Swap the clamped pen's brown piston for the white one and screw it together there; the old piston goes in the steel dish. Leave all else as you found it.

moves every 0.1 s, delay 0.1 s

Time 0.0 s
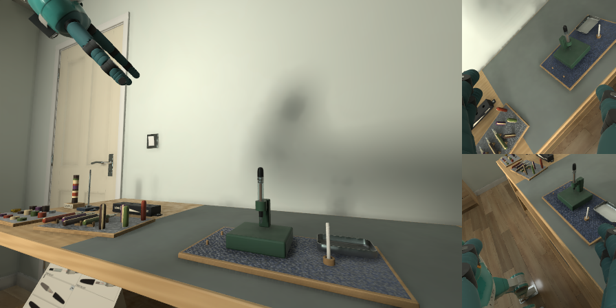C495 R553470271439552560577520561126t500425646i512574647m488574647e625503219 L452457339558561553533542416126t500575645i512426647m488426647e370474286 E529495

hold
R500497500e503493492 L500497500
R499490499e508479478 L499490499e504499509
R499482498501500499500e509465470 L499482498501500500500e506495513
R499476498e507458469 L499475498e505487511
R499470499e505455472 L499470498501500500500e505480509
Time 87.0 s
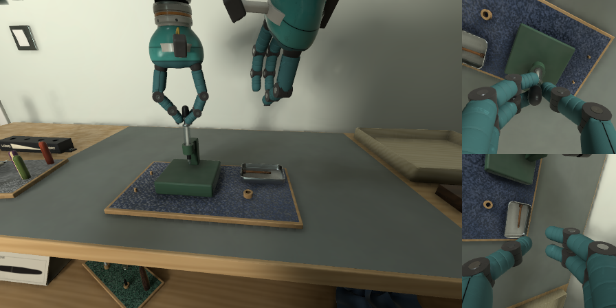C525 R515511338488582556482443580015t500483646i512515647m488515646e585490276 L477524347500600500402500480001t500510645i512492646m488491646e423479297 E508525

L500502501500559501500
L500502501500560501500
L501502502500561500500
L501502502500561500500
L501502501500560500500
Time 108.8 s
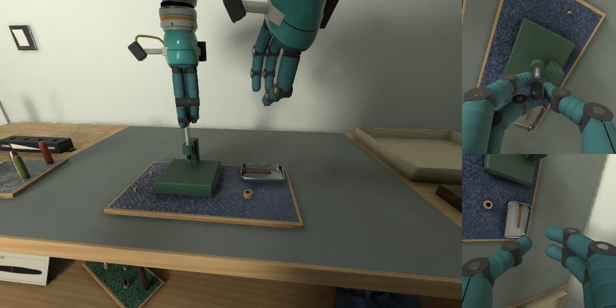C525 R515511338488582556482443580015t500483646i512515647m488515646e585490276 L478525348500600500482500598000t500510644i512487647m488500643e424475298 E508525

L500499497501557500500
L499499497501557500500
L499500498500557500500
L499500498500557500500
L498499498500557500500
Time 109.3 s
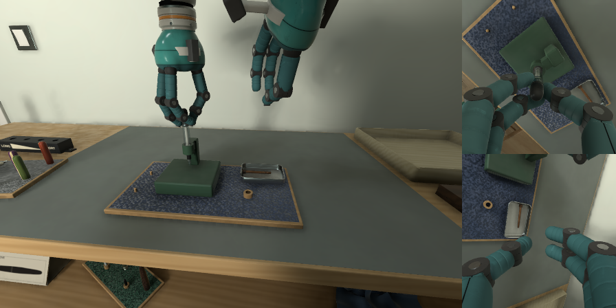C525 R515511338488582556482443580015t500483646i512515647m488515646e585490276 L478525347500600500577500564000t500510644i512487647m488500643e422474298 E508525

L497499499500557500500
L497500500500556500500
L497500500501556500500
L497499501501557500500
L498500502500557500500
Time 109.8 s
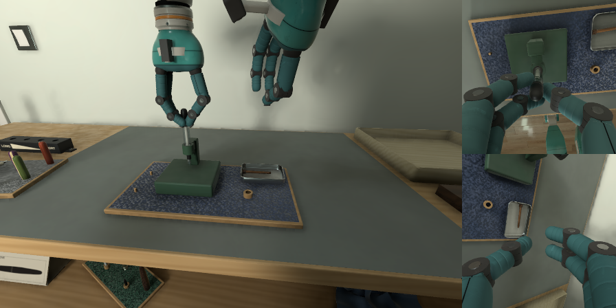C525 R515511338488582556482443580015t500483646i512515647m488515646e585490276 L477525346500600500594500465000t500510644i512487647m488500643e420472297 E508525

L498500502500555500500
L499500502500546500500
L499500502500537500500
L499499502500533500500
L499499502500531500500i500514494
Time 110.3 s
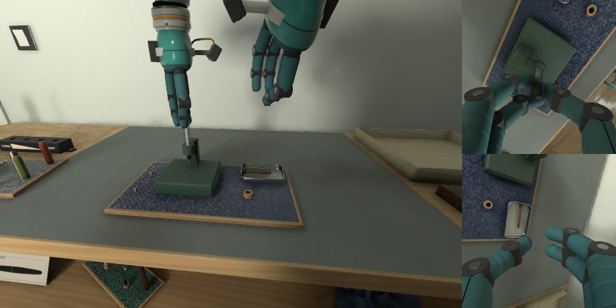C525 R515511338488582556482443580015t500483646i512515647m488515646e585490276 L476525347501600500531500405000t500510644i512487647m488500643e420471297 E508525

L500500502500531500500
L500500502500531500500
L500500501500531500500
L501500501500531501500
L500499502500531501500
